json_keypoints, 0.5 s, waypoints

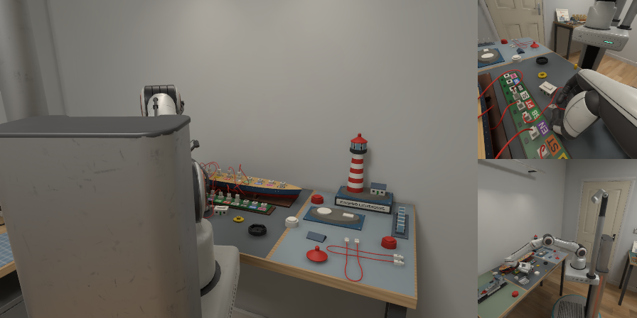R 623 59 1, 15 -49 -86, -96 -27 -1, 4, tips 25 49 155, 25 86 157, 9 62 105, -14 57 93, -31 55 84. Base. Camera -491 -192 534, 95 11 -29, 11 -99 -2
{"arm": {"points": [605.2, 118.6, 104.1, 634.1, 62.7, 1.2, 611.4, 56.2, 1.1], "thumb": [24.7, 49.1, 154.5], "index": [25.0, 86.0, 156.9], "middle": [9.0, 61.9, 105.3], "ring": [-14.2, 56.9, 93.4], "little": [-30.5, 55.1, 84.2]}, "base": [0.0, 0.0, 0.000]}

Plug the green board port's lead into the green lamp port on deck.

{"arm": {"points": [608.6, 116.0, 102.0, 634.0, 59.0, -0.9, 614.7, 53.8, -0.8], "thumb": [24.6, 52.2, 153.9], "index": [25.8, 80.0, 156.3], "middle": [8.9, 62.2, 105.6], "ring": [-14.3, 56.9, 93.7], "little": [-30.1, 55.1, 84.2]}, "base": [0.1, 0.0, 0.000]}
